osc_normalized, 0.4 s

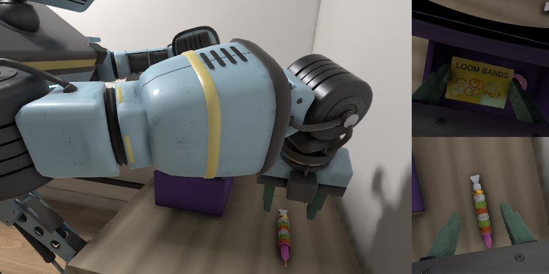R 691 -67 862, -1 40 -92, 100 0 -1, 56. L 541 100 892, 28 0 -96, 0 -100 0, 79. Base. Camera 640 -446 1096, -22 92 -32, 97 24 4

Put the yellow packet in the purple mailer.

[-0.015, -0.036, -0.138, 0.000, -0.002, 0.016, 0.28, -0.002, -0.002, -0.234, 0.000, 0.000, 0.000, -0.41, 0.000, 0.000, 0.000]
